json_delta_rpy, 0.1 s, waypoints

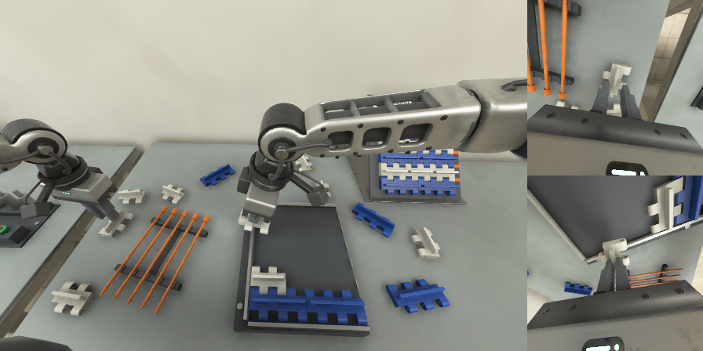R 351 71 101, 1 21 -98, -100 4 -1, 5. L 325 425 52, 0 0 -100, 0 100 0, 21. Base. Head 10 45. Camera 120 14 452, 70 12 -71, 17 -99 0

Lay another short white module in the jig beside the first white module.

{"right": {"position": {"x": -49.4, "y": -61.0, "z": 4.7}, "rotation": {"roll": -0.1, "pitch": 0.0, "yaw": 5.3}, "grip": 0.00}, "left": {"position": {"x": 0.0, "y": 0.1, "z": 0.1}, "rotation": {"roll": 0.0, "pitch": 0.0, "yaw": -0.5}}, "base": {"forward": 0.2, "left": 0.0, "turn_left": 0.0}}
